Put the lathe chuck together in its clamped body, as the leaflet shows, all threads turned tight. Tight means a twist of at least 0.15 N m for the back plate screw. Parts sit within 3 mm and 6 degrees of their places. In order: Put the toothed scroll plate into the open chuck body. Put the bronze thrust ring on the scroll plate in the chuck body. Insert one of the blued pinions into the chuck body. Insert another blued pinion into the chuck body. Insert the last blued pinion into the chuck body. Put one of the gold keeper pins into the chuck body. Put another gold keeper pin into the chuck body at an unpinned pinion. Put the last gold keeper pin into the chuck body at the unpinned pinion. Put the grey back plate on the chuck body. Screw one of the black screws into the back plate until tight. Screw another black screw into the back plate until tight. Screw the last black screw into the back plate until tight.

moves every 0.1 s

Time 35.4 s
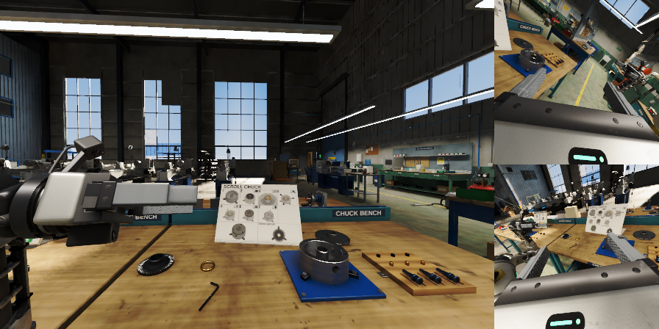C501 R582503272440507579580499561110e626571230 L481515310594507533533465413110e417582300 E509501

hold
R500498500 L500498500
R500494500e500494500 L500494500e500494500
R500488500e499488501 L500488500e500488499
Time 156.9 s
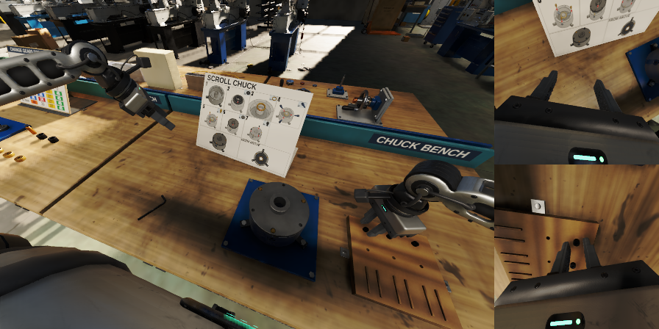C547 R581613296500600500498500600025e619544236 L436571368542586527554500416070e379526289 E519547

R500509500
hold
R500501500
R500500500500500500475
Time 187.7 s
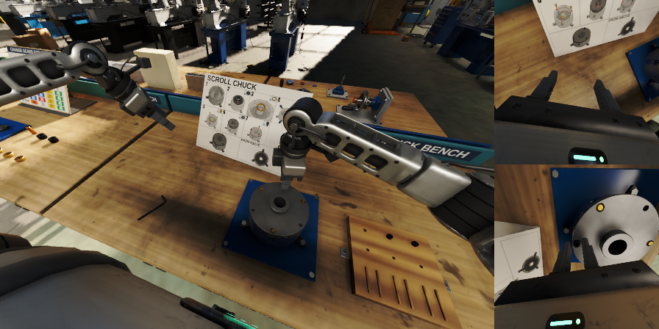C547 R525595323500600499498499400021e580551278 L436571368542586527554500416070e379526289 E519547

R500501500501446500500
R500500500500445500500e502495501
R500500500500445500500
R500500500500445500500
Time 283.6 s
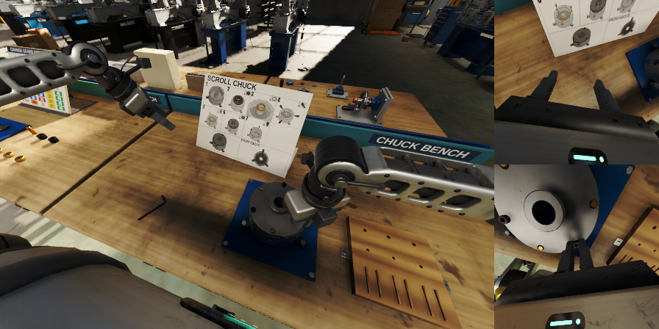C547 R530596293500600500599500515011e598544268 L436571368542586527554500416070e379526289 E519547

R500499500500555500500e499505499
R500499500500555500500
R500499500500555500500
R500499500500555500500
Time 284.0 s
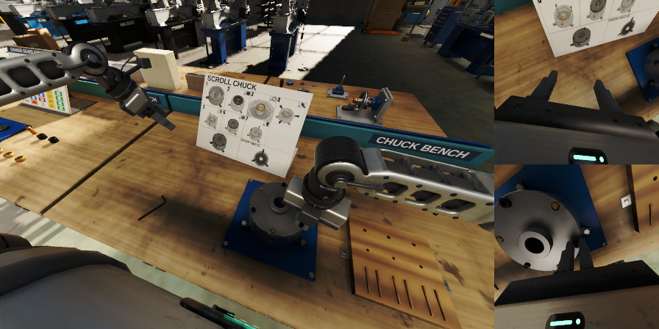C547 R530596293500600500577500437011e598547267 L436571368542586527554500416070e379526289 E519547

R500499500500554500500
R500499499500548500500
R500499499500539500500
R500499500500524500500
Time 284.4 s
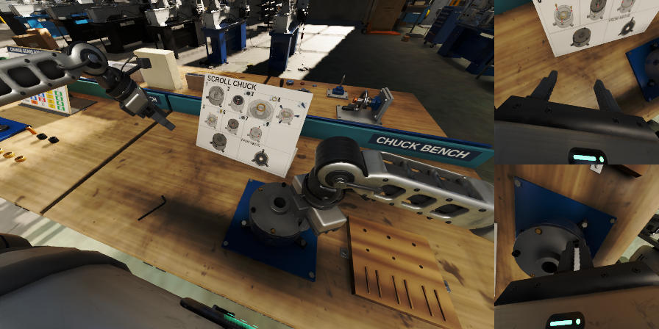C547 R530596293500600500516500401011e597551266 L436571368542586527554500416070e379526289 E519547

R500499500500509500500
hold
hold
R500499499500500500510
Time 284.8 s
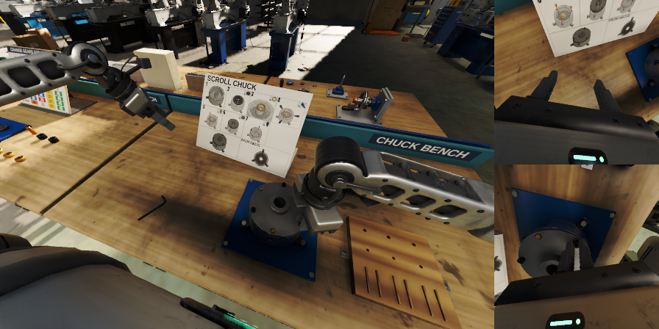C547 R530596293500600500508500400011e597552266 L436571368542586527554500416070e379526289 E519547

hold
hold
hold
R500500500499491500500
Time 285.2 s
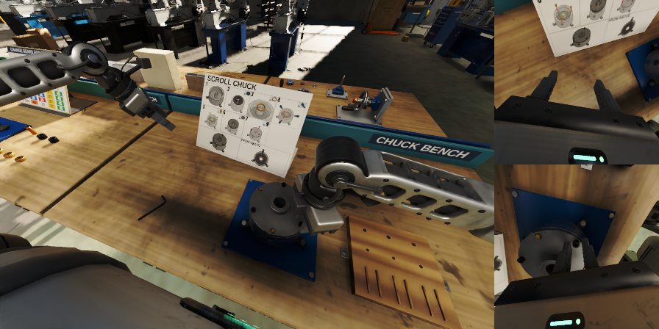C547 R530596293500600500508500400021e597552266 L436571368542586527554500416070e379526289 E519547

R500500500499470500500
R499500500500453500500e503489503
R500500500500446500500
R500500500500445500500
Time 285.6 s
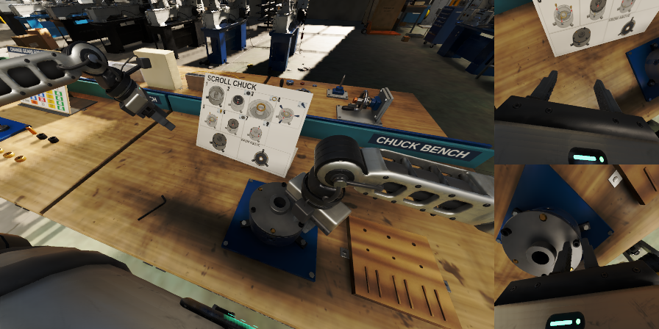C547 R530596293500600500564500423021e597548268 L436571368542586527554500416070e379526289 E519547

R500500500500445500500
R500500500500445501500
R500500500500446501500
R500500500500446500500
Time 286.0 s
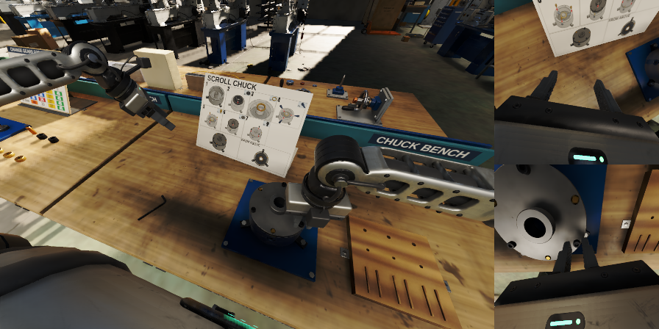C547 R530596293500600500600500496021e598544268 L436571368542586527554500416070e379526289 E519547

R500500500500445500500
R500500500500445500500
R501500500500445500500
R500500500500445501500
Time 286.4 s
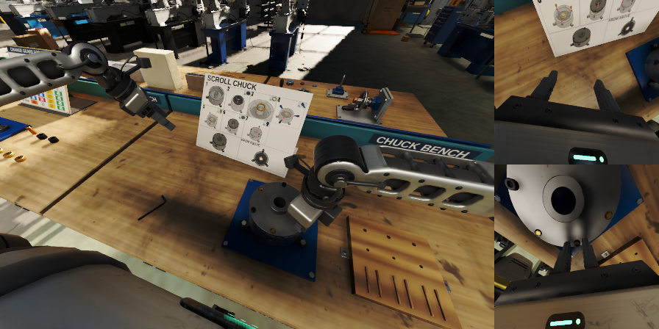C547 R530596292501600500570500571021e598541269 L436571368542586527554500416070e379526289 E519547

R500500500500445501500e501490501
R500500500500445500500
R500500500500445500500
R500500500500445500500
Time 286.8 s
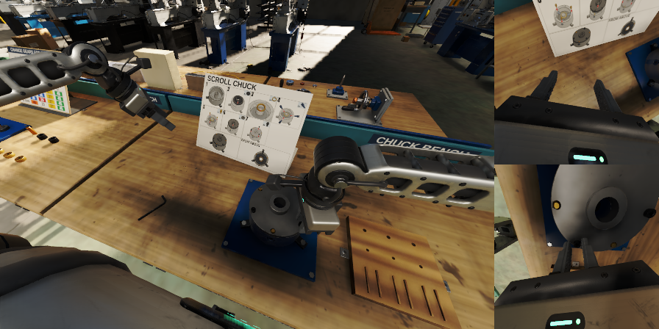C547 R530596293500600500494500600021e598538270 L436571368542586527554500416070e379526289 E519547

R500500500500446500500
R500500500500446500500
R500500501500445500500
R500500500500445500500
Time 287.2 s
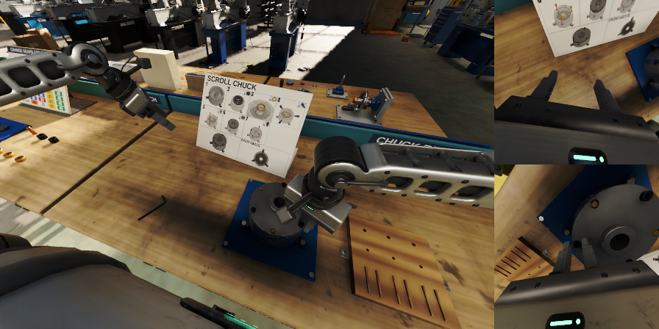C547 R530596293501600500422500563021e598536270 L436571368542586527554500416070e379526289 E519547

R500500500500445500500
R500500500500445500500
R500500500499445500500
R500500500499445500500
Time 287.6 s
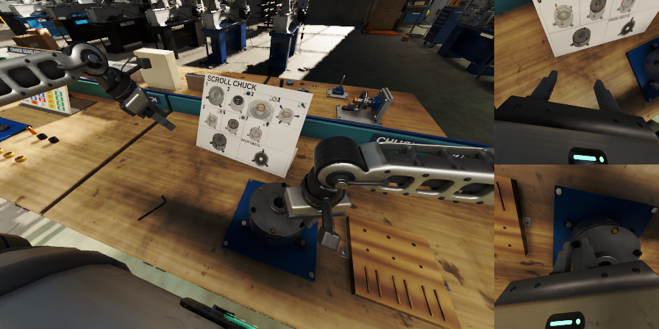C547 R530596293500600500401500485021e598533270 L436571368542586527554500416070e379526289 E519547

R500500500500445500500
R500500500500451500500
R500499500500466500500
R500500500500481500500
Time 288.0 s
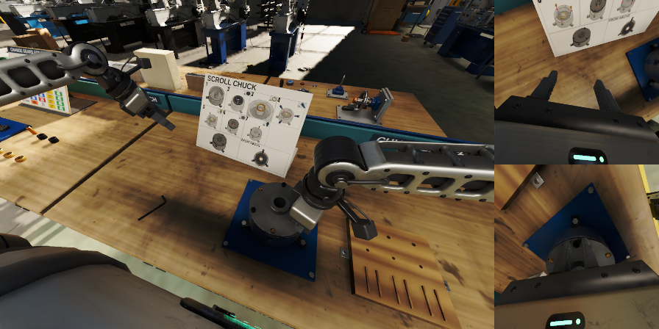C547 R530596293501600500434500425021e598532271 L436571368542586527554500416070e379526289 E519547

R500500500500492500500
hold
hold
R500500500500500500479
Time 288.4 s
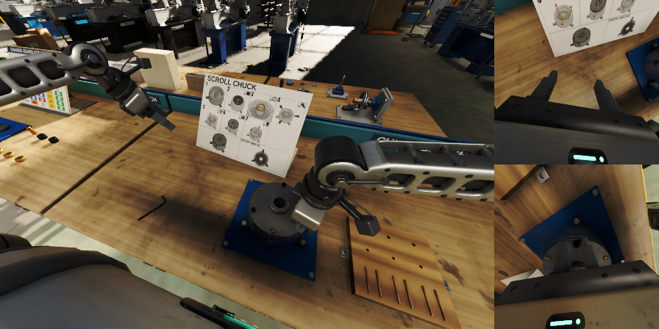C547 R530596293501600500440500420020e598532271 L436571368542586527554500416070e379526289 E519547

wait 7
R500501499
hold
hold
R500502499500505500500
R500505499500515500500
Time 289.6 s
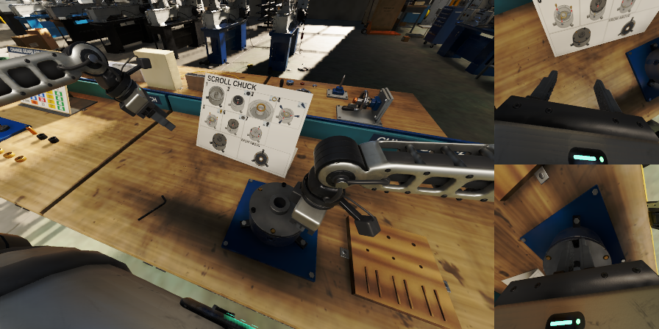C547 R530596293501600500437501422012e598532271 L436571368542586527554500416070e379526289 E519547

R500507499500527500500
R500508499499538500500
R500508499499544501500
R500509499499547500500
